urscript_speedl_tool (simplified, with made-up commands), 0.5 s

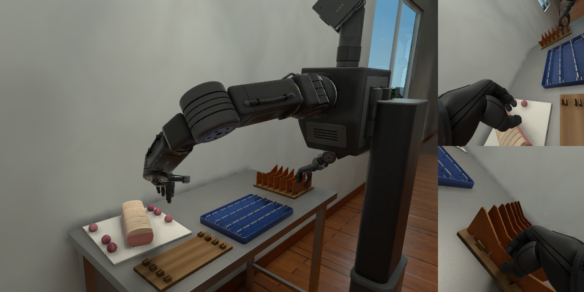R 437 517 1418, -9 99 6, -83 -11 55, 16, tips 12 25 105, 18 54 105, 3 53 105, -10 54 102, -23 56 92. L -154 377 885, -1 97 26, 3 26 -97, 16, tips 13 -25 105, 18 -54 105, 4 -54 105, -11 -54 102, -24 -55 92. Base. Camera 572, 0 23 97, 100 -2 0

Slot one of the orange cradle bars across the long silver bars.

right: speedl(in_tool([0.000, 0.001, 0.001, 0.00, 0.00, 0.00]), a=5)
right: rq_move(255)
right: set_thumb([0.000, 0.019, 0.000])
right: set_index([0.000, -0.018, -0.001])
right: set_middle([0.000, -0.018, 0.000])
right: set_ring([0.000, -0.019, 0.000])
right: set_little([0.000, -0.019, 0.000])
left: speedl(in_tool([0.000, 0.000, 0.000, 0.00, 0.00, 0.00]), a=5)
left: rq_move(205)
left: set_thumb([0.000, 0.000, 0.000])
left: set_index([0.000, 0.000, 0.000])
left: set_middle([0.000, 0.000, 0.000])
left: set_ring([0.000, 0.000, 0.000])
left: set_little([0.000, 0.000, 0.000])
set_base([0.000, 0.000, 0.000])
